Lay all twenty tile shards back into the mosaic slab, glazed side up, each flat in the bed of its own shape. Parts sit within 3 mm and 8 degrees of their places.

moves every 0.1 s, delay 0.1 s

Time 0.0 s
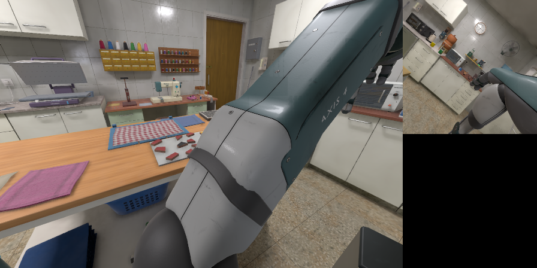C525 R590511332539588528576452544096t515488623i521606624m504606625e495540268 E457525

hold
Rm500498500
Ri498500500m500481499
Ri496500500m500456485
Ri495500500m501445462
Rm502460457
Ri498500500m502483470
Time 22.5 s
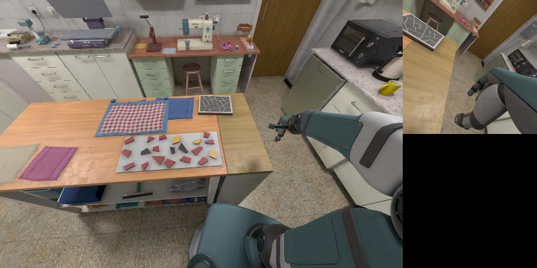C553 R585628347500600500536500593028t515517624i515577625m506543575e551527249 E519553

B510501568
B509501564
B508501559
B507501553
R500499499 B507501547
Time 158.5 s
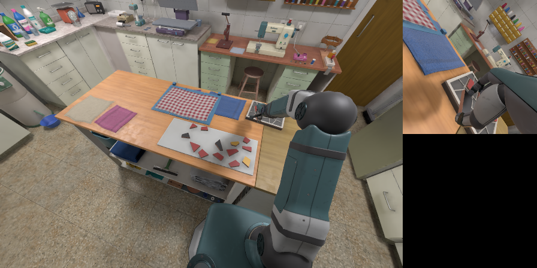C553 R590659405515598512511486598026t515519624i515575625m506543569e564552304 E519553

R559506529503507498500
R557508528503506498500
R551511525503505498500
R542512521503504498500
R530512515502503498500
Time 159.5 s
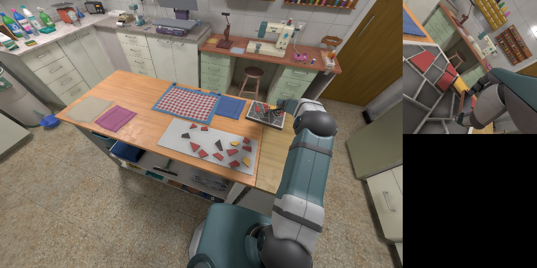C553 R626666423521597515524480595026t515519624i515575625m506543569e581578316 E519553

R500507499t499503500i501496500
R500512499500501501500i501497500
R500509500t499502500
R500503500t500502500m500500501
Ri500498500
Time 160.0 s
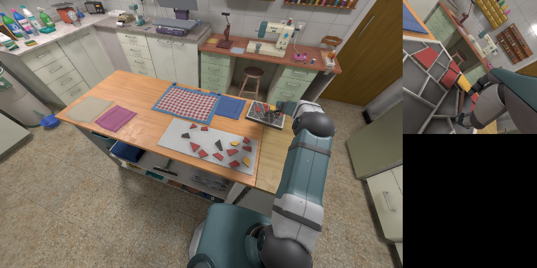C553 R626670423520597515525480595026t514518625i516575625m506543569e581580317 E519553

hold
Rm500500501
Rt500501500i500499500m501500500
Rt500499500i500501500m500500499
Rt500497500i500503500m500500499
Rt500497500
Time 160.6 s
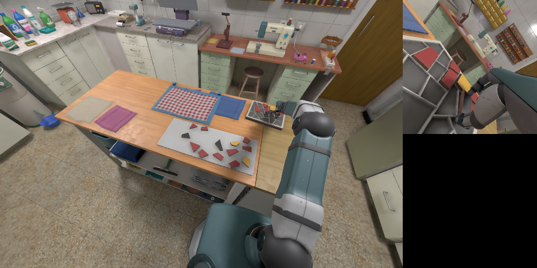C553 R626670423520597515525480595028t514517625i515576626m506543570e581580317 E519553

Ri500501500m500500501
R500499500t501499500m500500503
R500494500m500500504
R500488500i500501500
R500485500m500500502
R500486500
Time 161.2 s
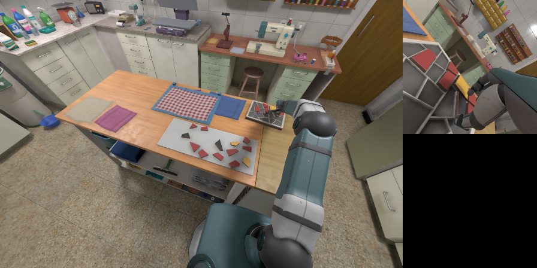C553 R626667423520597515525480595031t515515625i515578626m506543573e581578316 E519553

R500491500
hold
hold
R500500500
R498499499t500506500i499494500
R489498497500499500500i499489500
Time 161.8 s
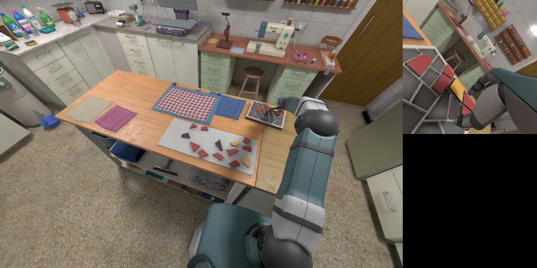C553 R626663423520597515525480595031t515515625i515579625m506543574e581576315 E519553

R478498494500497500500i500495500
R463497490499495500500t500505500i500495500
R451497487498493500500t500505500
R444497486497491500500t500502499i500497499
R441498485497490500500t501504499i501494499m500500498
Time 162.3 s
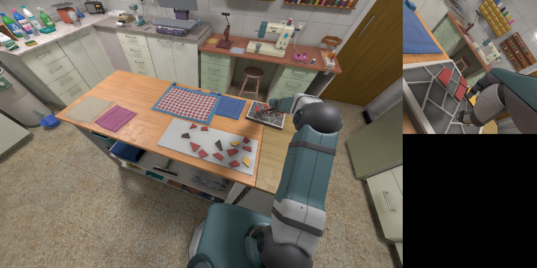C553 R608662418519597516516481597018t515524625i515569626m506543574e574567313 E519553

R439498484498490500500t500501500i500499500m500500501
R438498484498490500500m500500501
R438499485497489500500
R438500485497489499500i500501500
R438500485498489499500
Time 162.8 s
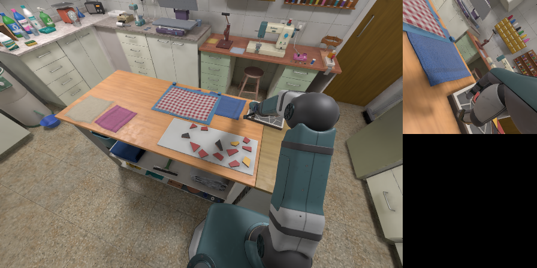C553 R576661409518597515497485599016t515525625i515568625m506543574e561556308 E519553

R437500484498489500500
R437500484497488500500
R437500485497488499500
R438500485498488499500
R438500484498488499500
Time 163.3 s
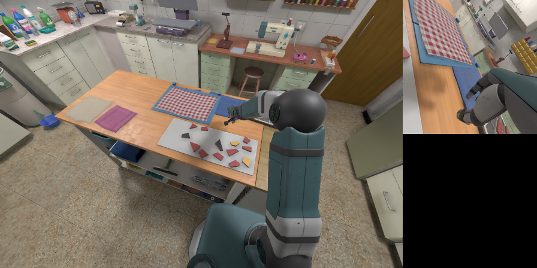C553 R543661401516598515475490596016t515525625i515568625m506543574e549551304 E519553

R437500484498487499500
R437501484498487499500
R437503484498487499500
R438505484498487499500
R438507484498488499500
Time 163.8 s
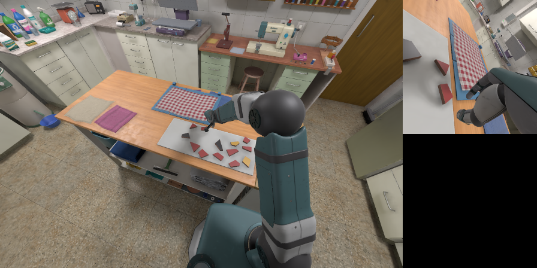C553 R510662393515598515452494588016t515525625i515568625m506543574e536549301 E519553

R440510484499488499500
R447512485499489499500
R456513488499491499500
R468513491499494500500
R480511494500497500500
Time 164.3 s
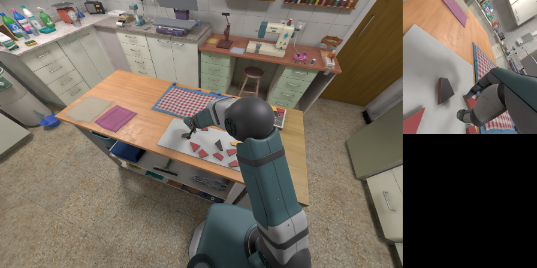C553 R483668386514598516436497576016t515525625i515568625m506543574e524553301 E519553

R490507497
R496502499500500500500
R499500499500500500500
hold
R500501500
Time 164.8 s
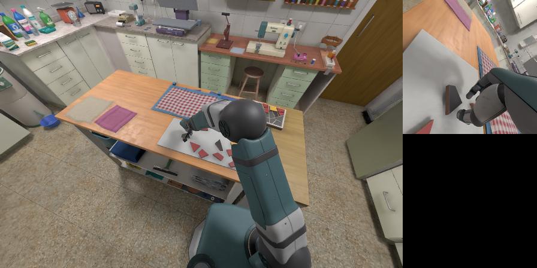C553 R479670384514598516434497575016t515525625i515568625m506543574e521556302 E519553

R501508500
R501514499
R500510497497505503500
R500503495494511508500
R501499494492518512500
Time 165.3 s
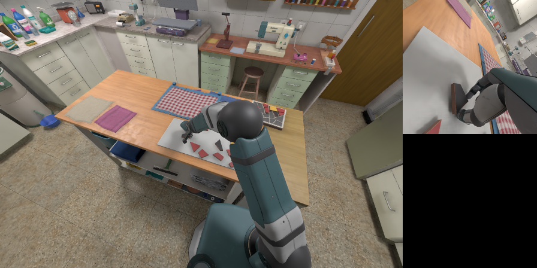C553 R479674383511599512438497579016t515525625i515568625m506543574e520558303 E519553

R502499494491524516500
R502500494491527519500
R502500493493527521500
R501501493495527522500
R501501493497526523500
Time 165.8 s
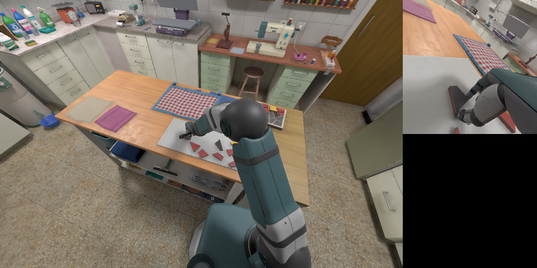C553 R479674380480598500481496598016t515525625i515568625m506543574e522556303 E519553

R500502493499523523500
R500502493501519522500
R500502495502514518500
R500502497501509512500
R500500499500502502500
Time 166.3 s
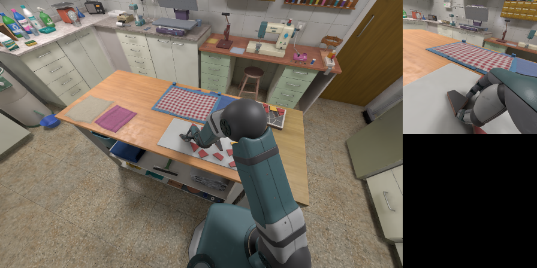C553 R477675377446583512518497598015t515525624i515568625m506543574e522556303 E519553

R500497501499496495500
R500490502499496494500
R501484501500497496500
R501488500
R500496500
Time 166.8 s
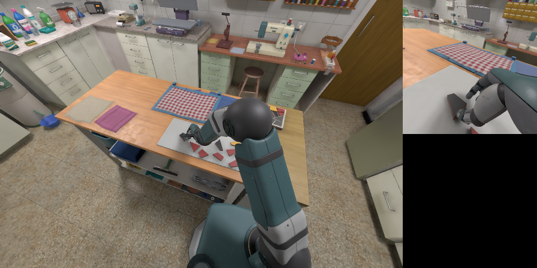C553 R478670377450586510514497599015t515525625i515568625m506543574e523554301 E519553

hold
hold
R498499500499495494500t500495500i500505500
R495499500499488487500
R492498500500480480500
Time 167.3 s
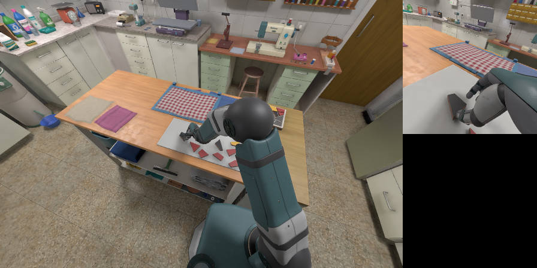C553 R477670377455589506508497600019t515523625i515571625m506543574e523553300 E519553

R491499499502474476500
R490499498504470475500
R490500497507467476500
R489500495510466477500
R490500494512467479500
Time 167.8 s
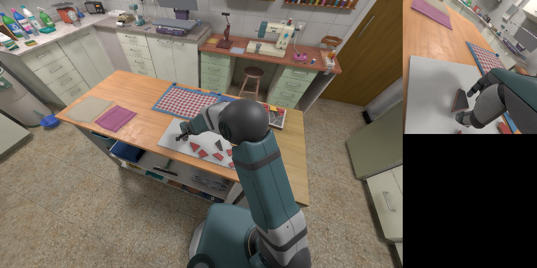C553 R474670376497600502455497589023t515520625i515573625m506543574e521553299 E519553

R491501494514470482500
R493501495514474486500
R495501496512480489500
R497501496509486493500
R498501498505493497500
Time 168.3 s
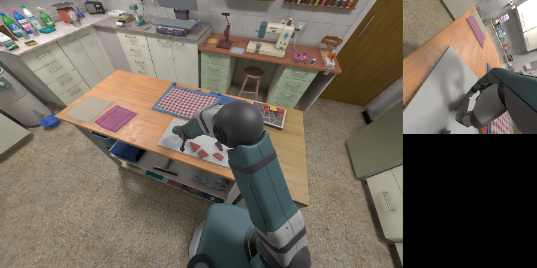C553 R471670375518594529418498557023t515520625i515573625m506543574e517553297 E519553

hold
R500500500500500500500
hold
R500500499500500500500
R499503499501498499500
R498506500502497498500
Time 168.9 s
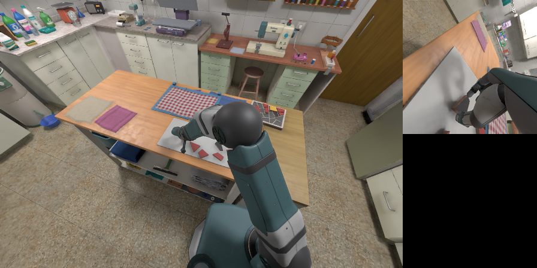C553 R470671374518593533416498554023t515520625i515573625m506543574e517553297 E519553

R498509500502498499500
R499510500500500500500
R500506503497504502500
R499501506493509505500
R499499507489516509500
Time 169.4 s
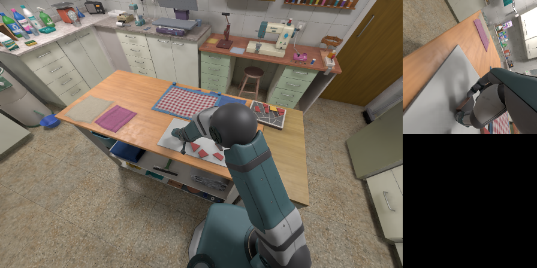C553 R470674375518593531417498555023t515520625i515573625m506543574e516556299 E519553

R499499507487520511500
R500499506488520511500
R500499506490519511500
R501500504493515509500
R501500503496510506500
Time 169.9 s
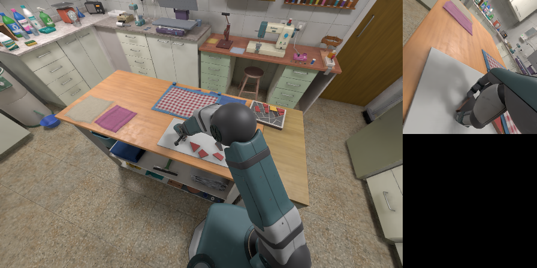C553 R469674378505600506441498581023t515520625i515573625m506543574e516557301 E519553

R501498500499502502500
R500495499502496498500
R500490499
R500486499501498499500
R500490500
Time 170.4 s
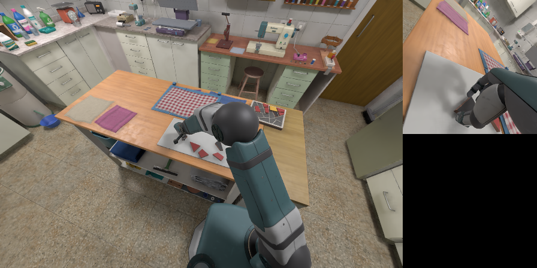C553 R469671378504600506442497582023t515520625i515573625m506543574e517556300 E519553

R500496500
hold
hold
R501500500498503501500t500495500i500505500
R501500501497506504500t500484500i500515500
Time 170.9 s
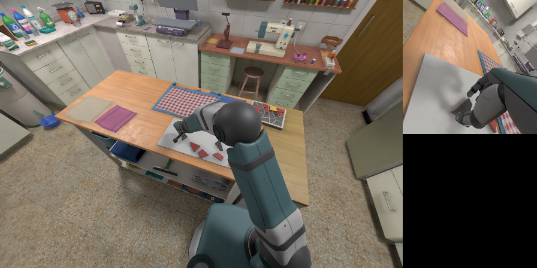C553 R469670378504600506442498582023t515520625i515574625m506543574e518555299 E519553

R502501503496511507500i500514500
R503501503495516510500
R503501503494519513500
R503501503494520514500
R503501503495519514500
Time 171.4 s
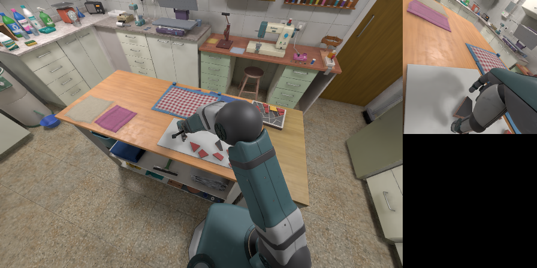C553 R469670379487599498467498594046t515505625i515588625m506543574e519555300 E519553

R503502502497517513500
R503501501498513510500
R502500501499508507500
R501500500500504504500
R501501500
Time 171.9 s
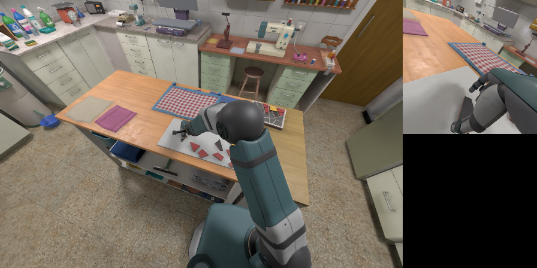C553 R469670380468595499491498600046t515504624i515588625m506543574e520555301 E519553

hold
hold
R500507500t500505500i500495500
R501514501
R501511501i500495500
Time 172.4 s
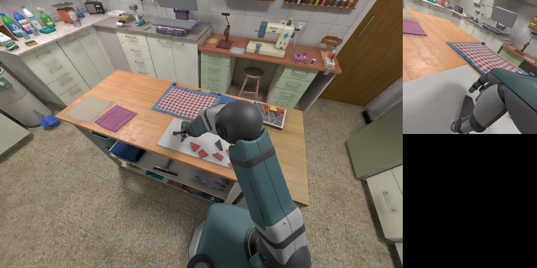C553 R470673380467595499491498600043t515507625i515586625m506543574e519556302 E519553

Rt500504500i500495500
Ri500495500
Rt500504500i500495500
Rt500499500i500499500
R500500500t500503500i500497500m500500499
Rm500500497
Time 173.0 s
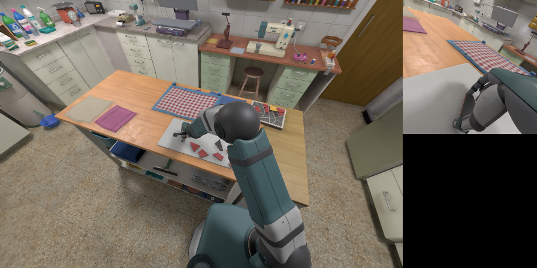C553 R470674380467595499491498600036t515510625i515580625m506543574e519558303 E519553

R500499500t500505500i500496500
R500491500m500500497
R500484500m500500497
R500488500i500496500
R500495500
hold
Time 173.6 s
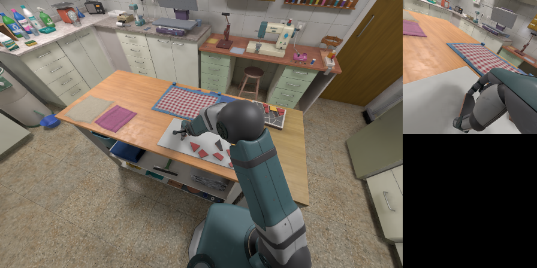C553 R470670380467595499491498600035t515511625i515579626m506543569e520555301 E519553

hold
R508492504500502500500
R518485510500504500500
R532481517501506500500
R544481523501508500500
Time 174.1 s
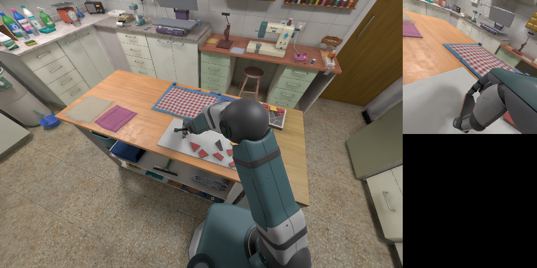C553 R473667382467594500494498600035t515511625i515579626m506543569e522553300 E519553

R552484529501510500500
R556488531501511500500
R558492532501511500500
R558495532502510499500
R559497533502510499500
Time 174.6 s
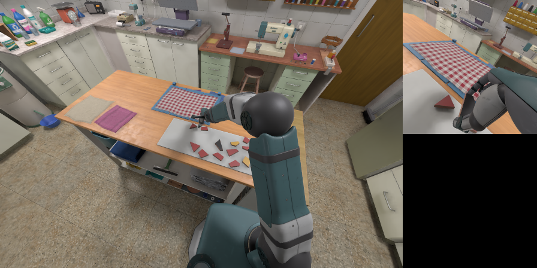C553 R500659397468594508513496599035t515511625i515579626m506543569e534551302 E519553

R560499532501510499500
R560500532501510499500
R560500532502510499500
R560500532502510499500
R560500532502509499500
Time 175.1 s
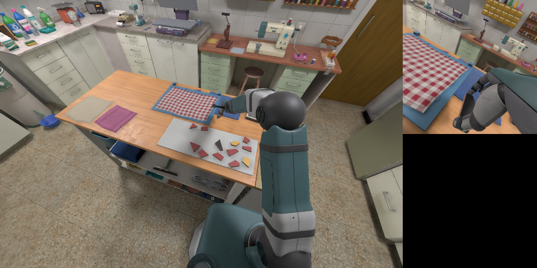C553 R531658415471595516531494595035t515511625i515579626m506543569e545557309 E519553

R559500532502509499500
R559501532502508499500
R559502531502508499500
R559503531501508499500
R558505532501507499500
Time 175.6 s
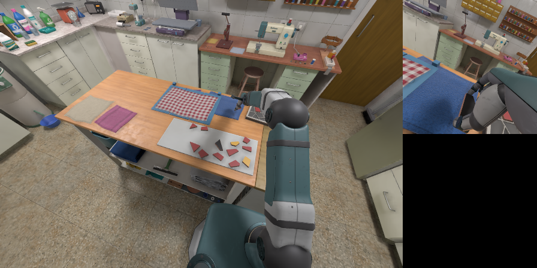C553 R562659432475594522545491589035t515511625i515579626m506543569e557569318 E519553

R557508532502507499500
R551510528502506499500
R544511523502505499500
R532511517
R520510511501502499500
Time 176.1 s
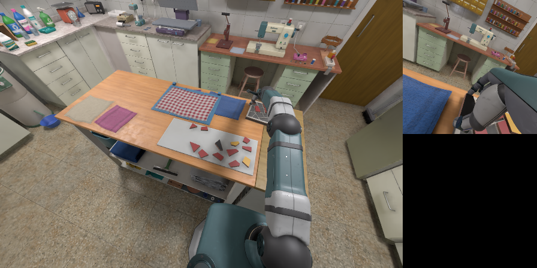C553 R590663448479594526555489583035t515511625i515579626m506543569e569594326 E519553

R510506505
hold
hold
hold
R500505500t500503500
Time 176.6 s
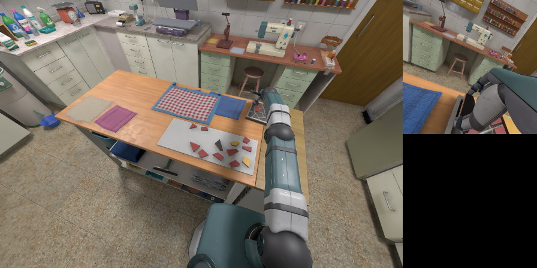C553 R596666451481594527557488582035t515511625i515579626m506543569e571605327 E519553

R500510500500499499500i501497500
R500508500t500502500
Rm500500501
Ri500498500
hold
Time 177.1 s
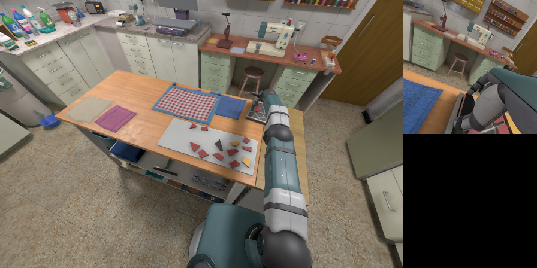C553 R596669451481594527556488582035t515511625i515579626m506543569e571607327 E519553

R500501500t500501500m500500501
Ri500499500m500501500
R500500500t500499500i500501500m500500499
Rt500497500i500503500m500500499
Rt500497500
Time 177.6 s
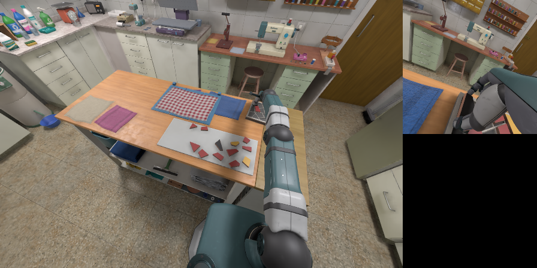C553 R596669451481594527556488582036t515510625i515580626m506544570e571607327 E519553

Rt500499500i500504500m500500501
R500499500t500501500m500500503
R500494500m500500504
R500489500
R500486500m500500502
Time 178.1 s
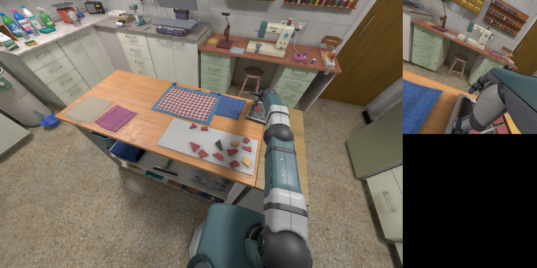C553 R596668451481594527556488582040t515509625i515584626m506543572e571607327 E519553

R500486500
R500491500
hold
hold
R500499500
R500494500e500494500
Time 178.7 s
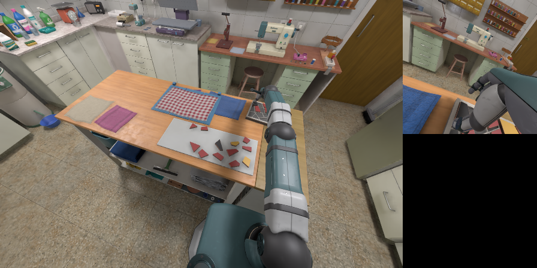C553 R596663451481594527556488582039t515509625i515584626m506543574e571603327 E519553

R500487500e500487500
R500480499e501480500
R500480499e500480500
R500482500e500483500
R500491500e500490501
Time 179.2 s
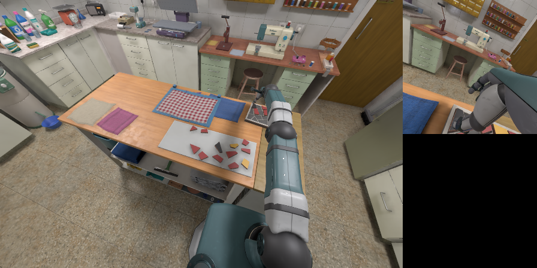C553 R596661451481594527556488582039t515509625i515584626m506543574e571603327 E519553

R500498500
hold
hold
hold
R493501490499498499500t500499500i500502500
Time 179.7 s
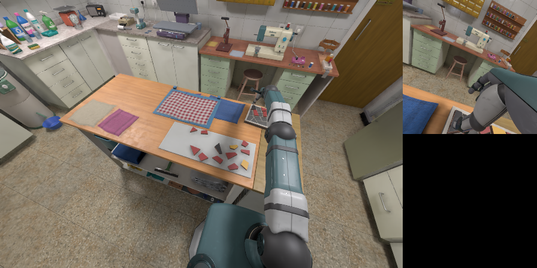C553 R596663451481594527556488582039t515509625i515584626m506543574e571603327 E519553

R485503479497495497500
R476503466496492495500
R470506457495489493500
R465508451494487492500
R463509448493486492500
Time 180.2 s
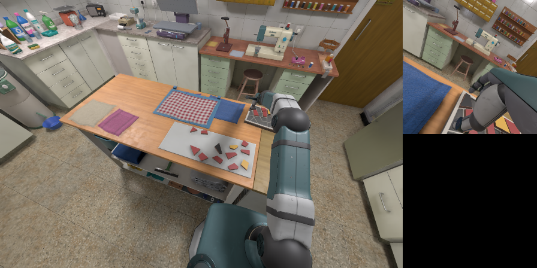C553 R585665435487597519543488590041t515509625i515586626m506543574e567580322 E519553

R462509447494486492500
R462509447495486492500
R461508448495485492500
R461507448495484492500
R461505447496484492500
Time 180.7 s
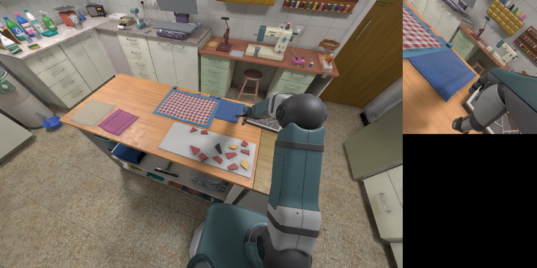C553 R565669406499600509516491598041t515509625i515586626m506543574e558559311 E519553

R461503447497483492500
R461501447498483492500
R461501447498482492500
R460502447499481492500
R461504447499481492500
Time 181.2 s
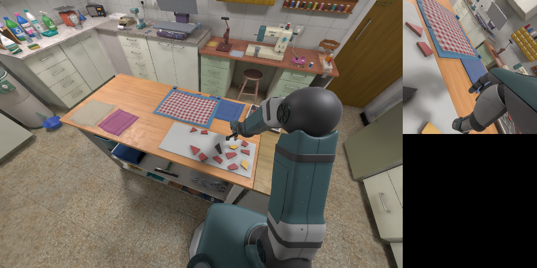C553 R546670377512599508483494598041t515509625i515586626m506543574e550546299 E519553

R462507448500480492500
R462510449501480492500
R466514455501481493500
R472516463501484495500
R479516474500489497500
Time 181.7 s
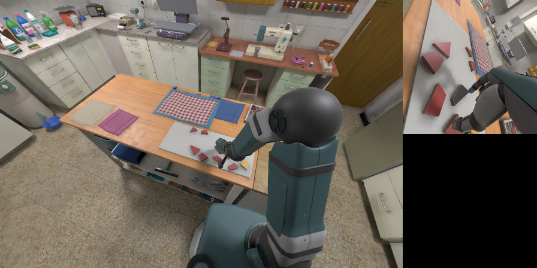C553 R528675351522596517449497586041t515509625i515586626m506543574e541541291 E519553

R487514484500493498500
R493509492
R497503497500499500500
hold
R499500500
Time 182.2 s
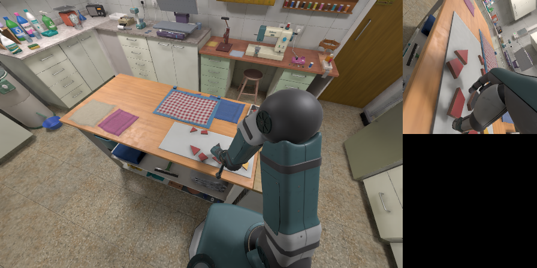C553 R524680345523595519441498581041t515509625i515586626m506543574e537543293 E519553

hold
hold
R501509500t500503500i500498500
R501516500
R501512501t500504500
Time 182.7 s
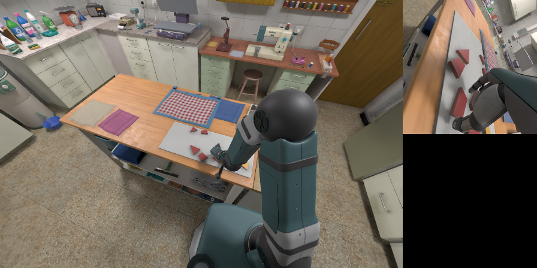C553 R523682345523595519441498581039t515510625i515585626m506543574e536545295 E519553

Ri500498500
Rt501503500
Rt501503500i500498500
Ri500497500
R499500500t500503500
